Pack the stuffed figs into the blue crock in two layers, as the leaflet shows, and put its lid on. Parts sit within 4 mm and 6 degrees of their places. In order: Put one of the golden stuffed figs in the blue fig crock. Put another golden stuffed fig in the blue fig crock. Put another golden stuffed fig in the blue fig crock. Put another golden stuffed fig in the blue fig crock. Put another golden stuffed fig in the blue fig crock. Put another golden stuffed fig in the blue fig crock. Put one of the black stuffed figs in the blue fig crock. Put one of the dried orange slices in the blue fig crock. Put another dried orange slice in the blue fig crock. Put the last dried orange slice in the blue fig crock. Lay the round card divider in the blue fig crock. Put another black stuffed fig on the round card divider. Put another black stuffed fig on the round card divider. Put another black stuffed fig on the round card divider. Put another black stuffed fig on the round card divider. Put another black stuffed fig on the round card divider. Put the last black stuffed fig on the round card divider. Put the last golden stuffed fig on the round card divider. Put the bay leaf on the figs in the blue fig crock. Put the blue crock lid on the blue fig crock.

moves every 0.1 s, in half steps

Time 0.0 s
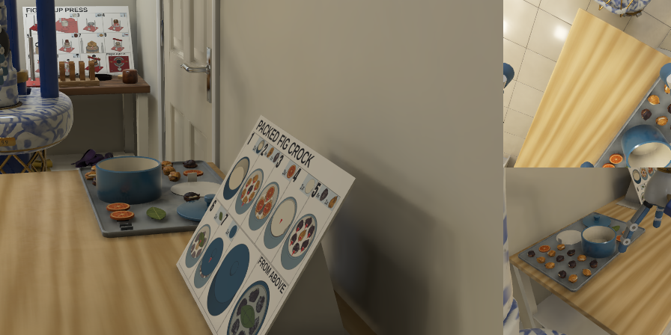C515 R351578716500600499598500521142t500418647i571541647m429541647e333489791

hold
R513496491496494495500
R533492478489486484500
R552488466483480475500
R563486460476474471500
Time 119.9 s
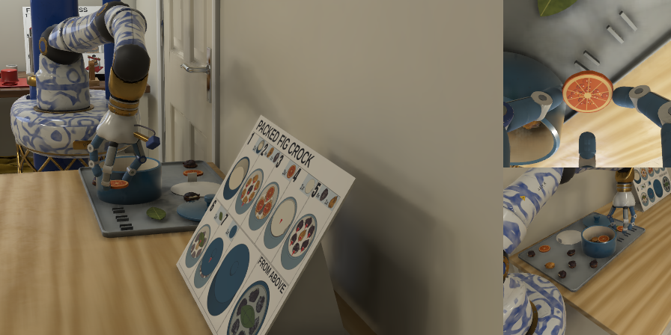C515 R430620667479597513413487453053t500465647i531518647m471517646e424549736

R514450538492552497500m499500500e520444540
R517476550491568496500t500501500
R518492553492574494500
R521500553496576495500
R519498554498576496500
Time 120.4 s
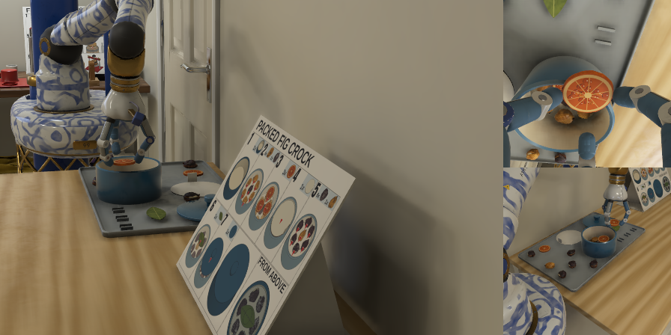C515 R435614679492598515401490511054t500465647i531518647m470517646e430535748

R518498553500576497500
R518500553501576496500
R519500551505576496500e518478543
R521498553507576498500e517482540
R521500553510574497500e516482539
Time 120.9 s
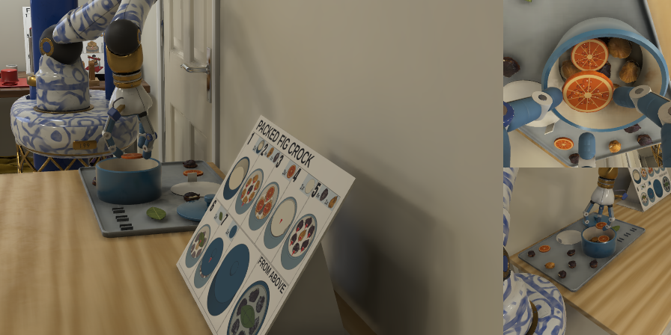C515 R441614693508598517432492573054t500465647i531518647m470517646e434528760

R517502550511570498500
R513516540511556498500
R510526527508536499500
R503520512503518500500
hold
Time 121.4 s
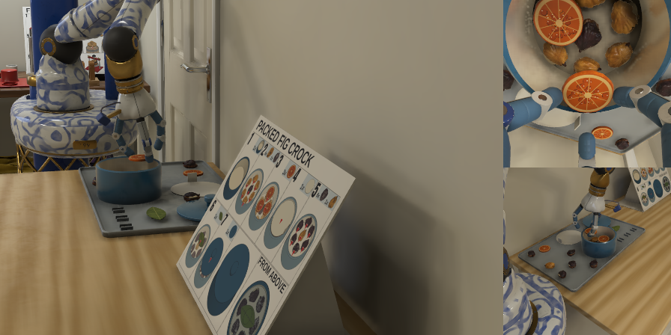C515 R444618702517597519469487594054t500465647i531518647m470517646e437526765

R500500500500500500500
hold
R500502500
R502516501
R504532501
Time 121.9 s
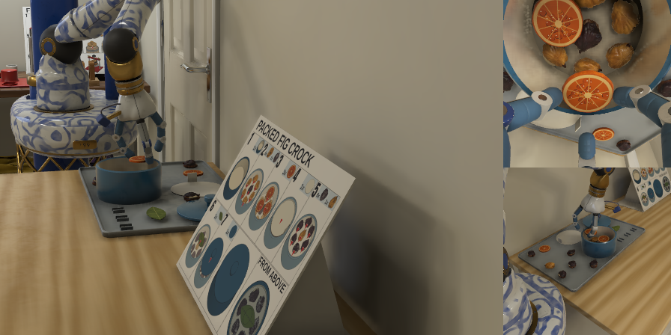C515 R444619702517597519469487594054t500465647i531518647m470517646e437526765

R504542501
R500542500
R500534500
R498524499
hold
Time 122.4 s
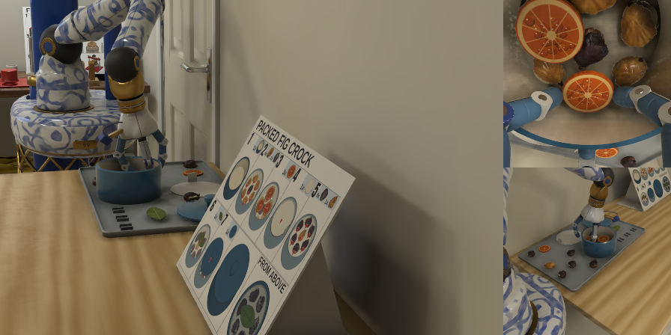C515 R445628702517597519469487594054t500465647i531518647m470517646e439531762

hold
hold
R500500500
Ri499499499
Rt500501500i499500500
Rt500499500i501500500
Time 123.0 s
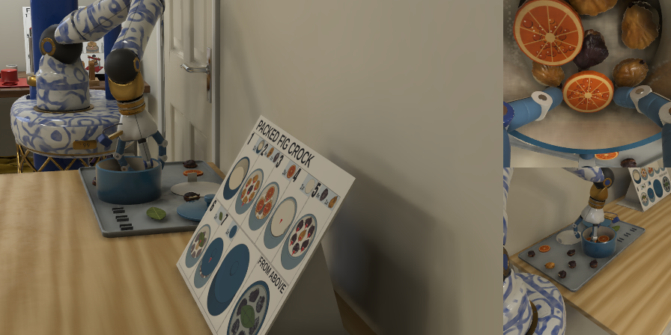C515 R445629702517597519469487594054t500465647i531519647m470517646e439531762

Rt500498500i501500500m499501500
Rt500497500i502501500m498501500
Rt500497500i503501500m497502500
Rt500497500i502501500
Rt500499500m498501500
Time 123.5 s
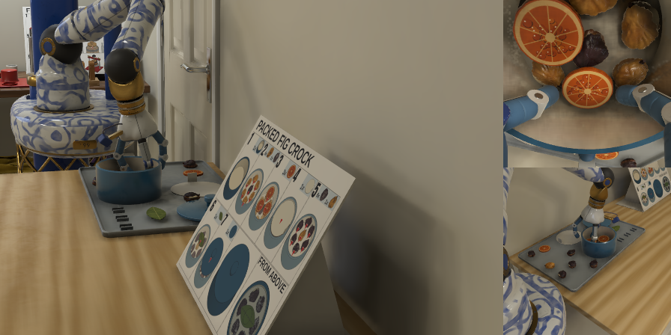C515 R445629702517597519469487594062t500461647i534520647m467519646e439531762

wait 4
R500498500
R500486500
R500472500
R499456502e496484512
R499446502
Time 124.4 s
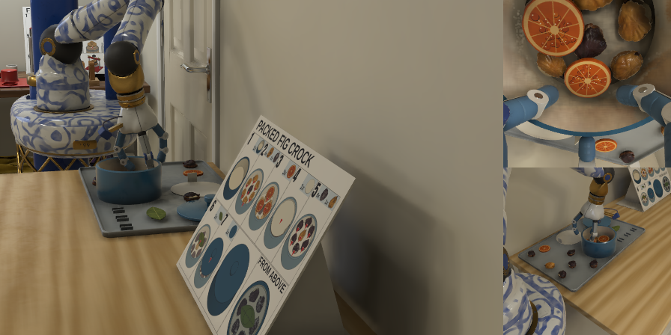C515 R445624702517597519469487594062t500461647i534520647m467519646e438529764

R500446500
R501454498
R500474500
R500490500
hold
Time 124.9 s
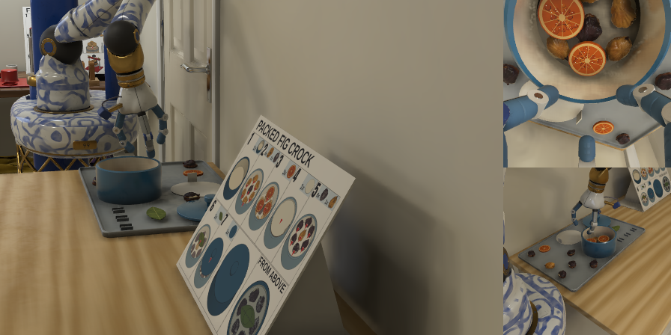C515 R445614703517597519469487594062t500461647i534520647m467519646e436524766

hold
Rt500498500i502501500m497502501
Rt500487502i510506502m489507503
Rt500474503i524513503m476514503
Rt500468501i531518500m469518500
Rt500473498i527515497m473515497
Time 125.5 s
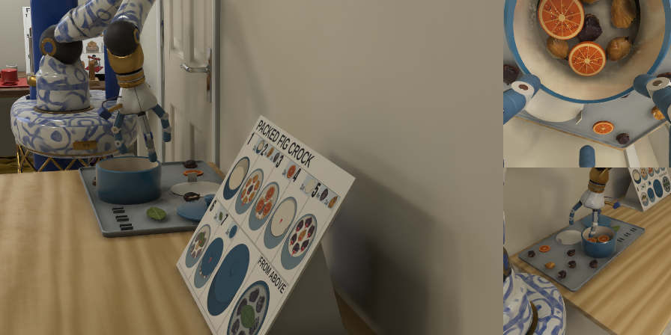C515 R445614703517597519469487594112t500436650i556532650m445532650e436524766

Rt500483497
Rt500489497
Ri502501499
Rt500499500
Rt500504500i499499500m501499500
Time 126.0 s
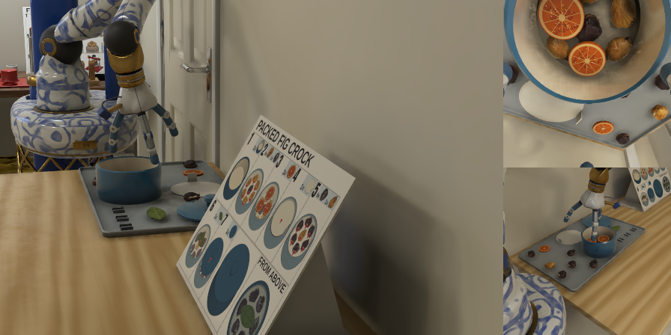C515 R445615703517597519469487594142t500417646i571541647m429541647e436524766

R506500509500490500500t500512500i494497500m506497500
R513500522497478500500t500512500i489494500m510494500
R521498535494466501500t500510500i490495500m510495500
R528498546494454501500t500507500i491495500m509495500
R529500551496450502500t500505500i490495500m510495500
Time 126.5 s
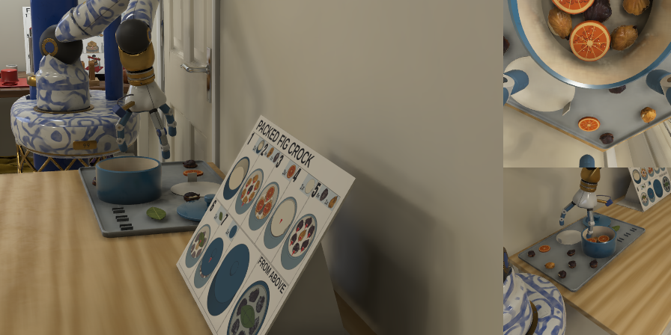C515 R449614709512597519448490585119t500433647i559534647m441534647e437522772

R529500551498448503500t500505500i490494500m509495500e513492542
R529498551498448503500t500505500i491494500m509495500
R531500553498448503500t500507500i490494500m509494500
R531500553500448503500t500508500i490494500m510494500
R532500551502448501500t500508499i490494498m510494499
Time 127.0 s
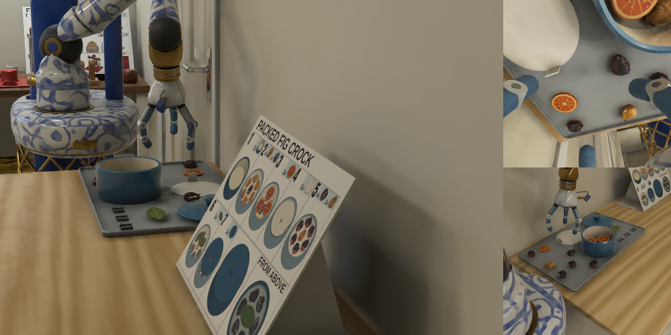C515 R456615723500598520414490551090t500442647i544525647m455526647e440519783

R530498550503448502500t500508500i496498500m506497499
R529498551503448502500t500508500i496498498m504498499
R531500553506448502500t500508500m503498498
R531502553507448500500t500501500i496498499m504498499
R525514543507456500500t500503499i493496498m507496497
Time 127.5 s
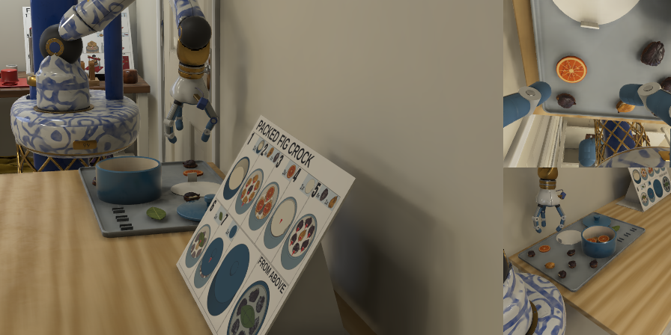C515 R464615737488597521401487504071t500453647i537521645m463521645e440518790

R521528533504468501500t500504498i500500499m500500499e515518514
R511538518503482500500t500503500i499499500m501499500e518522506
R504538508t500502499i503502501m497502501
R500524500t500502498i502501500
R498510499500500500500t500502499
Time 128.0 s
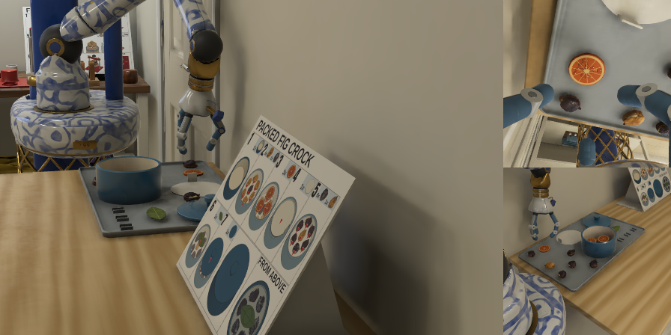C515 R467622742485597521402487488067t500457645i535520645m465520644e444522791

hold
hold
R493512510
R489526519
R490534517
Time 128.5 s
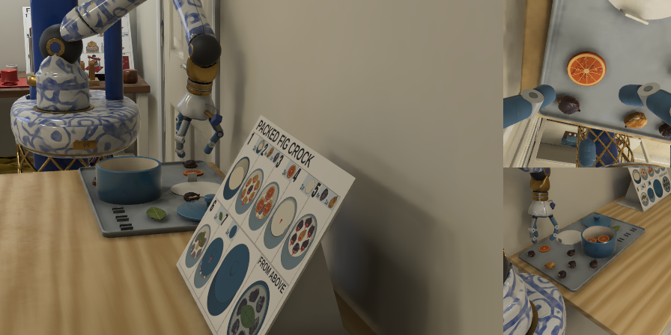C515 R466626744485597521402487488068t500458645i536521644m464521644e444522792

R493536510
R496538502
R497536500
R500528500
R500520500
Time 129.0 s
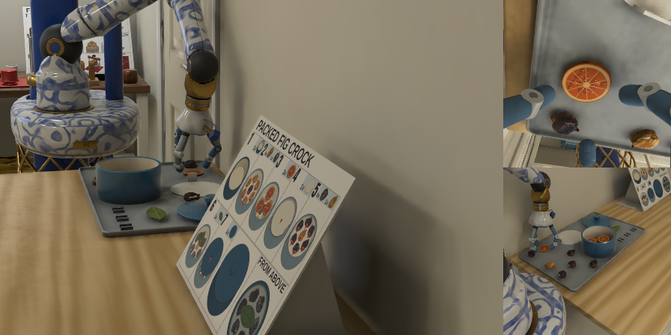C515 R465635745485597521402487488068t500458645i536521644m464521644e447526791

hold
R500502500
hold
R500500500
Rt500502497i498499497m502499497
R500504500t500504494i496498494m504498494
R500508500t500504494i496498494m504498494
